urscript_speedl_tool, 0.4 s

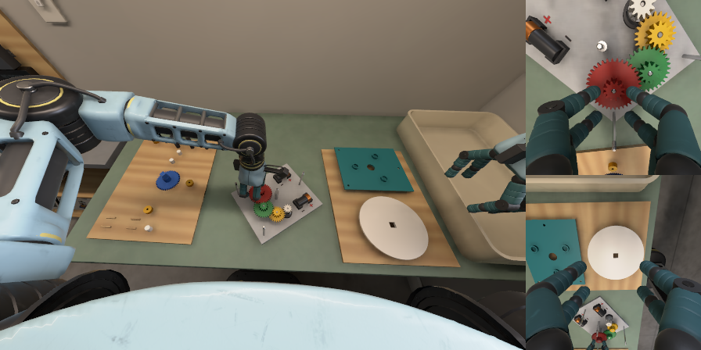R 424 312 170, 0 100 0, -4 0 -100, 64, tips 19 -40 131, 19 40 131, -19 40 131, -19 -40 131. L -27 473 262, 0 100 1, -23 1 -97, 30, tips 18 23 131, 19 -23 131, -19 -23 131, -19 23 131. Base. Camera 1351, 0 84 55, 100 0 0

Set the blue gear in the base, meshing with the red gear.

speedl(in_tool([0.000, 0.000, 0.000, 0.00, 0.00, 0.00]), a=5) # right
rq_move(108) # right
set_thumb([0.000, 0.000, 0.000]) # right
set_index([0.000, 0.000, 0.000]) # right
set_middle([0.000, 0.000, 0.000]) # right
set_ring([0.000, 0.000, 0.000]) # right
speedl(in_tool([-0.146, 0.013, -0.096, 0.00, 0.00, -0.51]), a=5) # left
rq_move(225) # left
set_thumb([0.000, -0.022, -0.005]) # left
set_index([0.000, 0.034, -0.008]) # left
set_middle([0.000, 0.035, -0.008]) # left
set_ring([0.000, -0.034, -0.007]) # left
set_base([0.000, 0.000, 0.000])
